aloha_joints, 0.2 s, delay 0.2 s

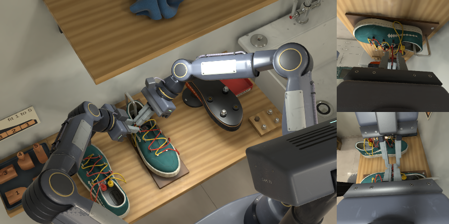R joints 16 56 41 86 -7 41 103, 534 32 967, 0 75 -67, 100 0 0, 4. L joints 20 49 35 87 -10 48 -79, 534 57 954, 0 -62 -79, 100 0 0, 22. Torso joints 538. Base. Camera -103 317 2135, 45 -28 -85, -52 -86 1
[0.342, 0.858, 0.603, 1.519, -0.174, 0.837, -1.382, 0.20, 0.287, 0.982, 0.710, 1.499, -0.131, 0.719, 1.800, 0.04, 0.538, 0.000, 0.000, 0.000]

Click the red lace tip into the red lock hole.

[0.427, 0.782, 0.647, 1.560, -0.134, 0.890, -1.426, 0.20, 0.309, 0.959, 0.712, 1.503, -0.126, 0.745, 1.788, 0.00, 0.538, 0.000, 0.000, 0.000]
